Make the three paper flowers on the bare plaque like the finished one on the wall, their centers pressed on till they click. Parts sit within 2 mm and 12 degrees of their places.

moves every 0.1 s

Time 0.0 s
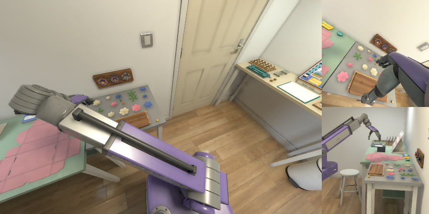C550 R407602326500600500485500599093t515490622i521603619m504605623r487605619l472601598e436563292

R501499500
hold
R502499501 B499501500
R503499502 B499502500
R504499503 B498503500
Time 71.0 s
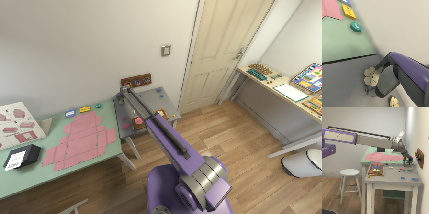C551 R404700429501600500417501556029t515512622i515576623m507536587r491531578l482532570e443646396

Rm500500499r500500498l501500499
Rm500499498
R500499500r500500498
R500493500m500499498
R501485499
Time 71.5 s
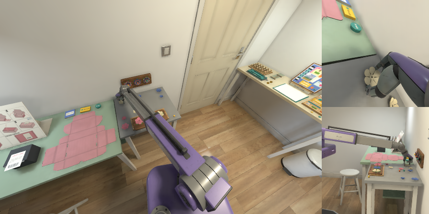C551 R404699429501600500417501556029t515512622i515577623m507535585r492531577l482532569e443645396

R506472494501498501500l501500500
R511463488501496501500
R521464477500494500500t500501500i500498500r500499498
R530472466500492500500
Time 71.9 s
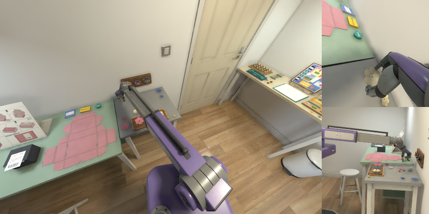C551 R409687423500600501414500551029t515512622i515576623m507535584r492531576l482532569e448635392

R537483459500491500500
R540492455499490500500
R541497454499490500500
R540499454499490500500
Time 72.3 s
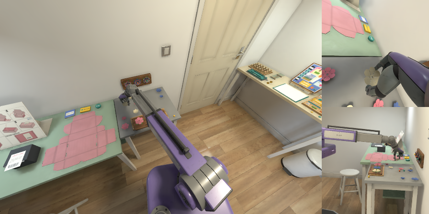C551 R422684408500600501409500541029t515512622i515576623m507535584r492531576l482531568e463631378

R541499454500491500500
R541500454499491500500
R541500454499490499500
R541500454499490499500
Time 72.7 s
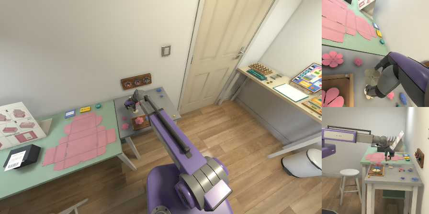C551 R440684388500600501404500527028t515512622i515576623m507535584r492531576l482531568e478631363

R538499457500490500500
R534500461499491500500t500501500i500498500
R526500470499493500500
R518500481499495499500
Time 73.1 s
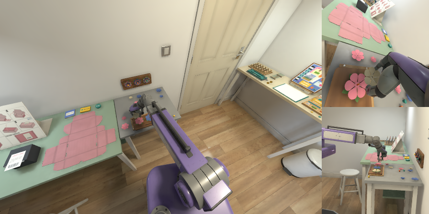C551 R450684375500600501402499517028t515512622i515576623m507535584r492531576l482531568e491631351

R509499491
R504499497
hold
hold
R506503495
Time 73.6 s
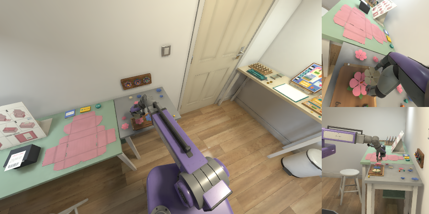C551 R453684372500600500401500515028t515512622i515576623m507535584r492531576l482531568e492631350

R510506491
R511508491
R508509494500501500500
R504509497
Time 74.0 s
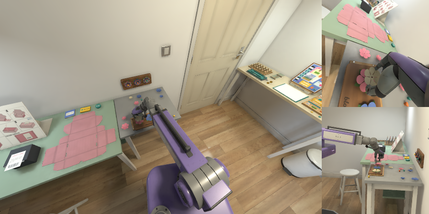C551 R456687370500600500401500516028t515512622i515576623m507535584r492531576l482531568e495633347

R502508498
R501507499
R501507500t500501499
R501506500
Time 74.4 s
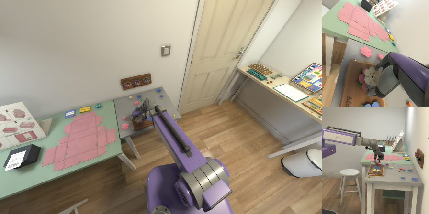C551 R456691369501600500401500516028t515512622i515576623m507535584r492531576l482531568e495636346

R501505500t500501500
R501503500
hold
hold
Ri500498500
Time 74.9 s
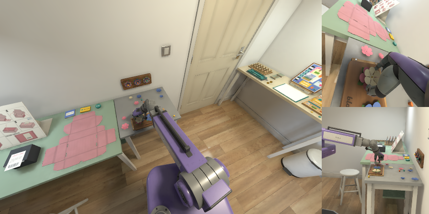C551 R456692369501600500401501516027t515513622i515576623m507535584r492531576l482531568e495637347

hold
R501500499i500499500r500500499
R501501499i500501500r500501500
R501502499t500499500r500499500
Ri500501500r500499500
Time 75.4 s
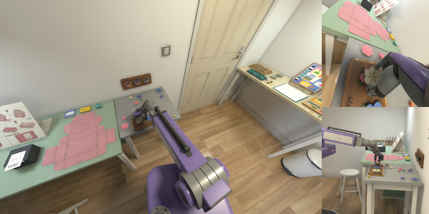C551 R456693369501600500401501516028t515512622i515577623m507535584r492531577l482532569e495638346

Rt500498500i500501500r500500499
Rt500498500i500502500r500500499
R501496500t500495500i500506500l499500500
R501491500i500508500m500501501r500500501l500500501
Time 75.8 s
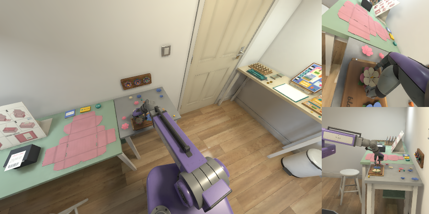C551 R456692369501600500401501516034t515508622i515581623m507535584r492531576l482531568e495638346

R497487498500499500500t500499500i500504500m500501502
R490486495500498500500t500499500i500504500l500501502
R477489491500496501500
R464494486500495501500t500501500r499501500l500501501
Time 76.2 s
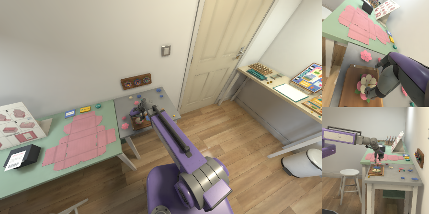C551 R450688367500600500401500512039t515507622i515586623m507536586r492531578l482532570e492634346

R454497482500494500500
R451499481500493500500m499500501
R455504482500493501500
R464513486500493501500
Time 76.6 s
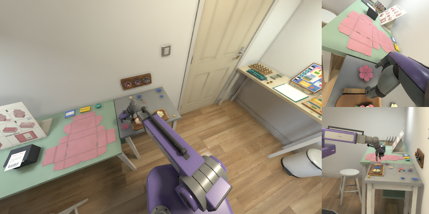C551 R431689360501600500400501503037t515508622i515586623m506536587r491532578l481532570e476634343

R477518490500494501500
R489517495500495501500
R497512498500497501500
hold
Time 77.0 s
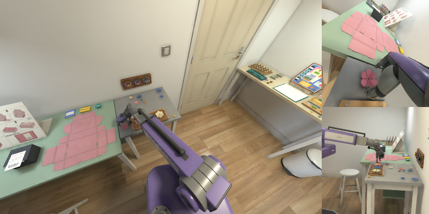C551 R427695358500600501400500498037t515508622i516586623m506536587r491532578l481532570e470640343

R502501500500499500500
hold
R501499499
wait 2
R501502500
